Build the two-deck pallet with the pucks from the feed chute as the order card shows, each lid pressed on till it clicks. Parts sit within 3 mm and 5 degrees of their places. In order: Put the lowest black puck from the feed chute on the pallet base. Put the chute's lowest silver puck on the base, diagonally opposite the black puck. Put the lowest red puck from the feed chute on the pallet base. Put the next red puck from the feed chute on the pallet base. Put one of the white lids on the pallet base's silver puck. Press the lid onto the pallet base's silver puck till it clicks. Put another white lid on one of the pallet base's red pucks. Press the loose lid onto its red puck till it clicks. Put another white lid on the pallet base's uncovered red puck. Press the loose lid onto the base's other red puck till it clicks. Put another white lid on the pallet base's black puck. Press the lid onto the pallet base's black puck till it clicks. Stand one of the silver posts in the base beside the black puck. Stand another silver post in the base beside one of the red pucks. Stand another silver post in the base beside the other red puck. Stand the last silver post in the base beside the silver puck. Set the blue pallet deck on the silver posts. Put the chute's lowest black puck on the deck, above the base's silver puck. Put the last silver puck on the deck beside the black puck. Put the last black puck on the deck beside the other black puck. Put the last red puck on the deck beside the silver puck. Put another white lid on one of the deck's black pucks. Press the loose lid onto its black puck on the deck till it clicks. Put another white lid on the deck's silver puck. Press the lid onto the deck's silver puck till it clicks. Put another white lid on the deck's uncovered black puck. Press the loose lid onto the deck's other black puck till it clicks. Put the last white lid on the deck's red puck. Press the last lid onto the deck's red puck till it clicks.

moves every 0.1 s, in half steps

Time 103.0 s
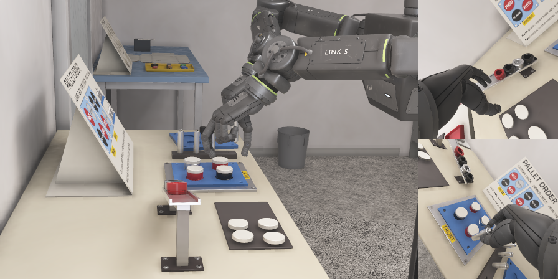C515 R519587604501600501410501457004t513528604i513552605m505537554r492534548l482535543e546523688 L510579514500600500599500510049t512492605i520430605m505430605r492466555l482467550e599527478

R516514365499512502500
R516536378499510502500
R513554397497508500500e474538382
R509560430
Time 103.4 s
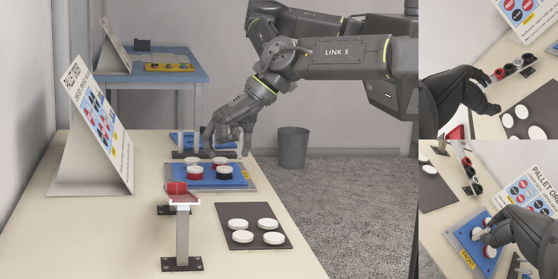C515 R522592582501600501407501463004t513528604i513552605m505538553r492535548l482535543e539526664 L510579513500600500599500510049t512492605i520430605m505430605r492466555l482467550e599527478

R506552458
R504534483499502502500
hold
hold
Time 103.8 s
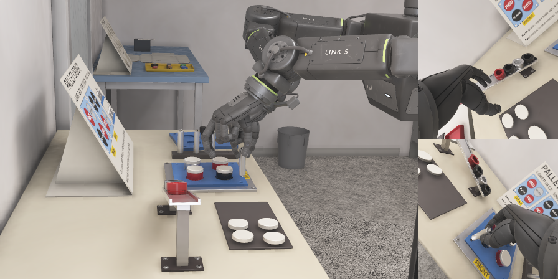C515 R522599577500600500407501464004t513528604i513552605m505538553r492535548l482535543e538531657 L510579514500600500599500510049t512492605i520430605m505430605r492466555l482467550e599527478

hold
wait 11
R502500504
hold
hold
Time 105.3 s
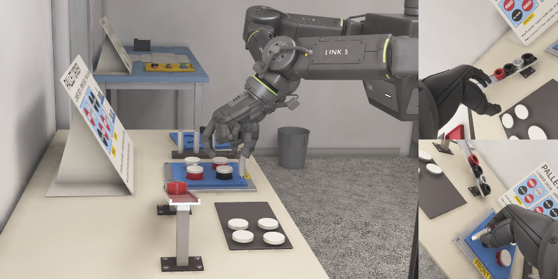C515 R522599577500600500407500464004t513528604i513552605m505538553r492535548l482535543e538531657 L510579513500600500599500510049t512492605i520430605m505430605r492466555l482467550e599527478

hold
R502502504
R501506506
R501514506
R502518504
